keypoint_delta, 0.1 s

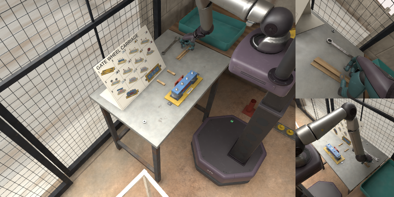R 206 1065 1180, 0 100 0, -76 0 65, 16, tips 17 25 106, 17 69 108, 6 44 74, -10 40 66, -21 39 60. Base. Camera 1883, -5 81 59, 100 6 0

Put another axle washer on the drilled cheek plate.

R500510500504500496497500502t500500500i500500500m500500500r500500500l500500500 B500500500
